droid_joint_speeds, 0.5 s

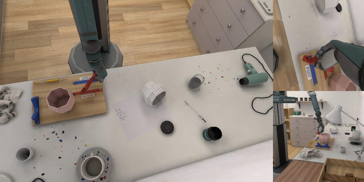R joints -19 81 81 5 -34, 536 156 90, -19 -42 -89, 60 67 -44, 13, tips 13 32 123, 21 60 125, 4 60 123. Torso joints 904. Base. Camera 959 308 891, -40 9 -91, -5 99 12

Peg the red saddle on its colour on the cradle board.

[0.05, 0.01, 0.05, -0.31, 0.60, 1.00, 0.000, 0.000, 0.000, 0.000, 0.000, 0.000, 0.000, 0.000, 0.000, 0.000, 0.000, 0.000, 0.000]
